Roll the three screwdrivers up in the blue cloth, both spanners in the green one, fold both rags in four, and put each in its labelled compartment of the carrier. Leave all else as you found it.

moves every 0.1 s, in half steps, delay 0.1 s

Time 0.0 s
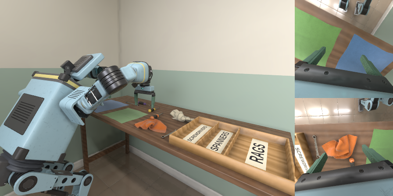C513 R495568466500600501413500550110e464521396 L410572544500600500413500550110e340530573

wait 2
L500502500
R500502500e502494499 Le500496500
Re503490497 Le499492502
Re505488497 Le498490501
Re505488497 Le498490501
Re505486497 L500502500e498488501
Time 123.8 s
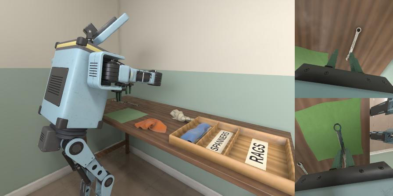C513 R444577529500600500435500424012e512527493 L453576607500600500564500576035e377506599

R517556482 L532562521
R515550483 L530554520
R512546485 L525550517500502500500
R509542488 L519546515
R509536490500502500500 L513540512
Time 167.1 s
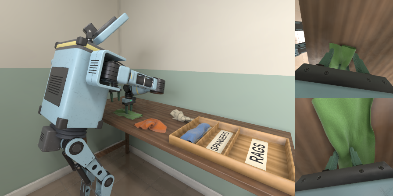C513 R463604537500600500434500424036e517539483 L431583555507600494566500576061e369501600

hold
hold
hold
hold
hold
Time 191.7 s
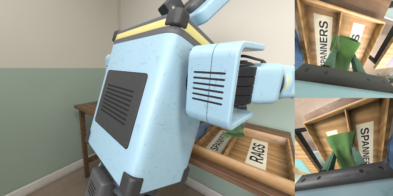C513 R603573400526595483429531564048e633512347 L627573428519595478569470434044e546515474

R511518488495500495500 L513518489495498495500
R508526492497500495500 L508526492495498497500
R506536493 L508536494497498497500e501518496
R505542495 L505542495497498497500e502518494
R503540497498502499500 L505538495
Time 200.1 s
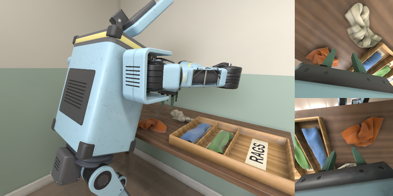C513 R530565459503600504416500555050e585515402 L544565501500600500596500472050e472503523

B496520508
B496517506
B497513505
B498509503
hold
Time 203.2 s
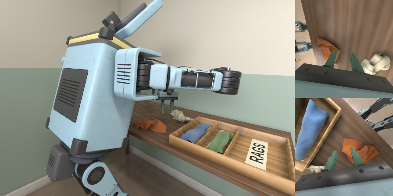C513 R531574453500600501402500481041e579520392 L515567512484598485577522560041e449502537

R502510499498478499500 L485504494496470507500
R501512498500478500500e500498500 L487504495493472504500
R500512500500478500500 L487506493489472503497e480506513
R499512502500478500500 L487508488485472502500e478508515
R498512501500478500500 L487508488485472502500
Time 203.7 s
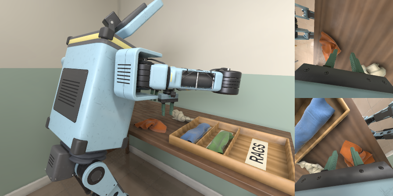C513 R531577452500600500408500461041e579520392 L511569511484596475556529577038e445504540

R498516501500480500500 L485512488485472502500
R498514501500480500497 L483510485485472500500
R498516501500478500500 L481512485485474500500
R498516501500478500500 L483512485485474502497
R498516501500478500500 L484512483485472502500
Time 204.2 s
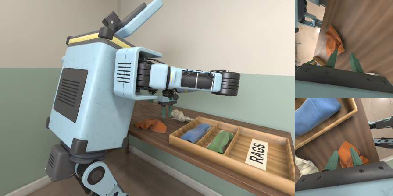C513 R531581453500600500418500443038e579522393 L507571507492591459534541584038e437508545

R499516502500478500500 L484514483485472502500e465512516
R499516502500480500500 L482514483487472501500
R498516501500480500500 L482514483487472501497
R496516501502478501500 L484514483485472502500
R498514501502478501500 L485514486485472502500
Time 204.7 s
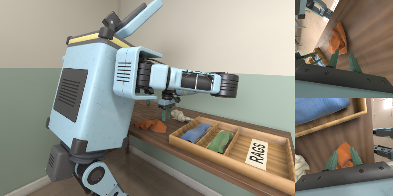C513 R530585453500600500431500427038e578524394 L502575502504584446511553584032e427512550

R498512501500480500500 L485512486485474500500
R498512501500480500500 L485512486485474500500
R498512501500478500500 L488510489485472502500
R499510502500478500500 L490510489485472502497e465508505
R499508502500478500500 L492508492485472502500
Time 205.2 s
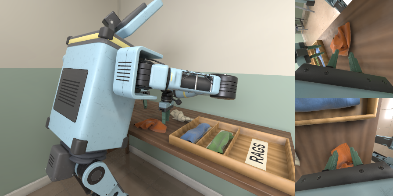C513 R529589454500600500448500415038e578526395 L499579499518576438489565575032e416517552

R499506502500478500500 L491506494487472503500
R498506499500480500500 L493506494485472502500
R500504500500482500500 L497502497487474501500
R500502500500488500500 L499500498492484500500
hold
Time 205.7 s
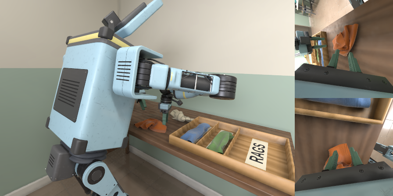C513 R529590454500600500466500406038e578526395 L497580497534568435469573561029e407520553

hold
hold
R494518500500498500500 L503512490497498497500
R487536503500496500500 L504522478493496496500
R484542504500496500500 L505526474491494496500
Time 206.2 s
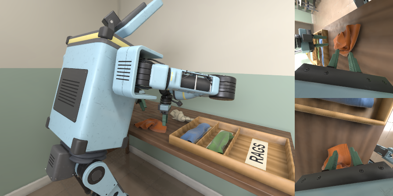C513 R528593454500600500469500405038e578527396 L497582495537565434468576557029e406521553

R486536505500496500500 L506524477491494494500
R489530501500494500500e497510512 L506522477491494494500
R494524500 L506520479491494496500
R498518501 L508520479495496497500
R498514499 L510520478e519510497
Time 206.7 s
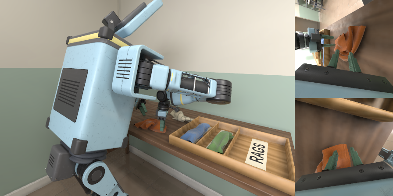C513 R526602455500600500472500404038e576531399 L499588489543558431469582549029e406530552

R500510500 L512518476e528504497
R500510500 L514518479
R500508500 L514518479
R500508500 L514518479
R500506500 L513514481
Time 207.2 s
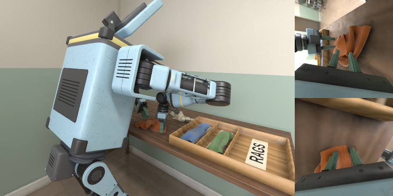C513 R525605455500600500472500404038e576533400 L502594483544557431470582549029e412533551

R500506500 L510512484
L507508489
R501506498 L504506493
hold
L502502501
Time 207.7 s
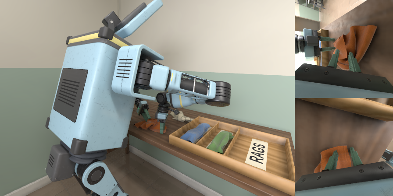C513 R525605455500600501472501404038e576534399 L504596480544558431470582549029e417534550

hold
hold
R500506500498498501492 L501502496500500500496
R501506502498498501486 L503504495500500500491
L503504495
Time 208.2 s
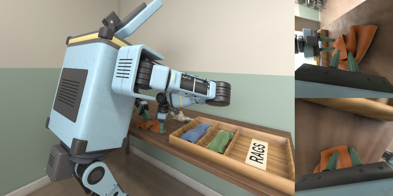C513 R526605456500600501473501404029e576534399 L505597479544558431470582549020e417535550

R500504500498500499494 L503502497500500500495
R501504502
R501504502499500502494 L502500501500500500495
R501506504
R501506502500502500496
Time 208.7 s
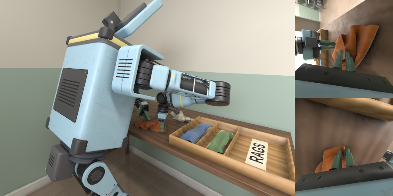C513 R526605456500600501473501404012e576534400 L505597479544558431469582549010e418535549

R501504504 L500500500
R501504502
hold
L500500500500500500503
R502506501499500502495 L500500500500500500490
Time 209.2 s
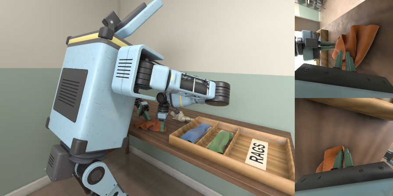C513 R526605457500600501472501404006e576534400 L505597479544558431469582549010e418535549

hold
hold
R501506502498500499500
hold
hold
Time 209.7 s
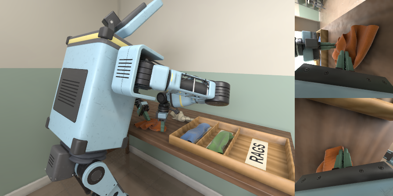C513 R526605457500600500473500404003e576534401 L505597479544558431470582549002e418535549

R500506500
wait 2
R503482505500502500500 L495478511507508504500
R504456509500506500500 L491454520514518508500e514438510
R503444511500508500500 L489444526518520509500e516426508
R502446509500508500500 L488450524518520509500e513436505
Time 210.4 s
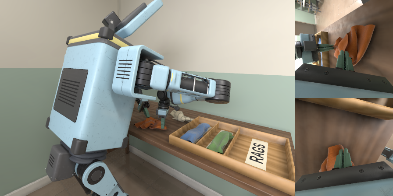C513 R527599459500600500470500405003e576531401 L504590482536564432471577557002e419528550

R503448513500508500500 L488454524518520509500e512444503
R502450515500508500500 L487454526518520509500e511448499
R500454516502506499500 L489458528519520505500e509450498
R500454516505506497500 L489460528520520501500e507450498
R498458516505506497500 L489464528520520501500
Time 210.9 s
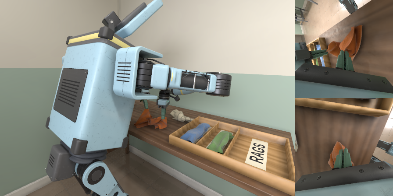C513 R527585462501600502463502407003e577524403 L500578489520577440478563574002e422513551

R499456520507506498500 L490460529522520502500
R496460524507506498500 L490466529522520502500
R496460524505506497500e497474520 L490466529521520499500
R495462526505506497500e494472521 L490468530521520499500
R493462527507506498500 L489468532522520502500
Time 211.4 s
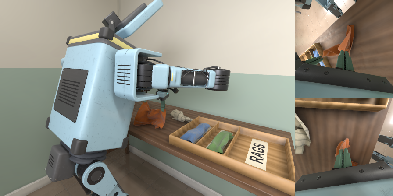C513 R526573468504600507458508409003e577519407 L497568496509588454494547588002e423501550

R493462527507506498500 L490470530522518502500
R493464527507506498500 L490470530520518501500
R492462529507504496500 L490468530520520501500
R492464529505506495500 L489468532523520500500
R492464531505506497500 L489468532523520500500
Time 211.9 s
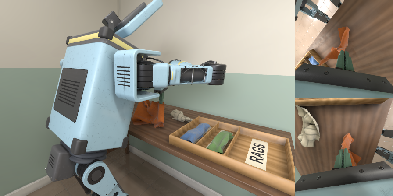C513 R524563475507599513454515412003e575513414 L494559505501596472510528595002e423492548

R492462531507506498500 L489468532520520501500
R494462531507506498500 L489468534520520501500e495464488
R494462531507506496500 L489468534523518500500
R491462533507506496500 L487466536522518495500
R490458537508506494500 L486464538521518491500
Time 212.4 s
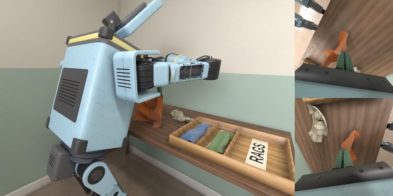C513 R522552484511598518450521416003e572507421 L491550514498600492528508596002e421482545

R491454543508508494500 L484458543521518489500
R490452547508508494500 L483456547521520489500
R489452549508508494500e474464535 L483456547519520491500
R491452549510508494500e473462532 L483456547519518491500
R492454547510508494500 L484458545521518489500e451486498
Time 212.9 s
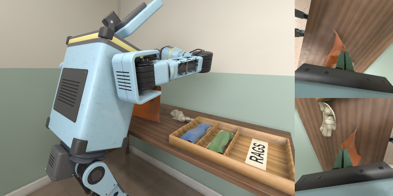C513 R519539496518595524445530422003e566499430 L487538526508599511544487589002e410477545

R491456543510508494500 L484462543521518489500e453488496
R492462539508508494500 L486466538520518489500e455492497
R493470533508506494500 L489474532520518489500
R496478524510506494500 L494478523521518489500
R498486514510508494500 L496488514519518491500
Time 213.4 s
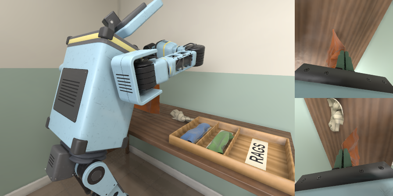C513 R517529507525592530442539428003e558491437 L483529537522594527556465575002e398475544

R498494506 L499494504512512493500
R499498502
L500500500
hold
hold
